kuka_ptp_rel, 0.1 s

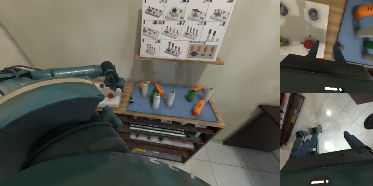R joints 89 92 -67 132 -75 106 -138, 282 -361 257, 0 0 -100, 0 -100 0, 110. L joints 102 113 -111 121 -117 70 55, 306 541 110, 28 24 -93, 65 -76 0, 45. Torso joints 414. Base. Head 49 41. Camera 84 64 530, 49 57 -66, 76 -65 0

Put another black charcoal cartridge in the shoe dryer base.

L: PTP_REL {A1 -0.71, A2 -3.57, A3 -1.65, A4 0.66, A5 -1.86, A6 -0.78, A7 5.03}
